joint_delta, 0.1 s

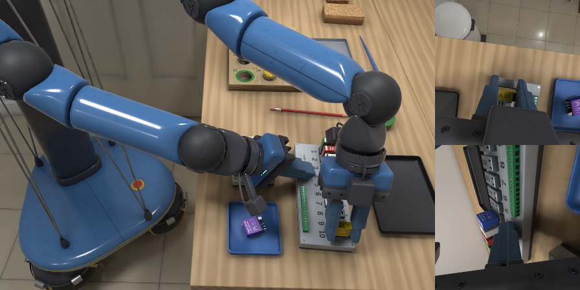R joints -33 44 41 47 -38 -145, 655 283 36, 38 79 -49, -24 -43 -87, 0. L joints 7 57 36 19 -76 -51, 784 232 52, 32 -28 -91, -66 -75 0, 28. Torso joints 620. Camera 895 -110 617, -51 39 -77, 60 80 1

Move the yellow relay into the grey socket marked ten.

R500523420523516470500 L501523448503527489515 T499
